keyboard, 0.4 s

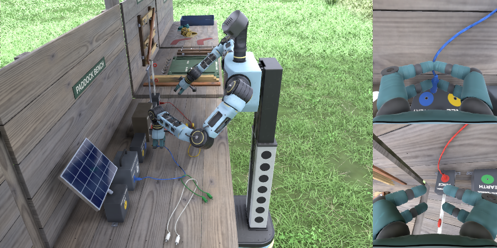R -96 831 1949, -59 71 38, -37 18 -91, 25, tips 19 -20 109, 19 21 109, -19 21 109, -19 -21 110. L -181 935 1394, 0 100 0, -7 0 -100, 0, tips 19 3 109, 19 -8 109, -19 -11 107, -19 11 107. Base. Camera 977, -2 49 87, 100 4 0

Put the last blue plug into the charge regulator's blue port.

L> a12 f10 w18 q5
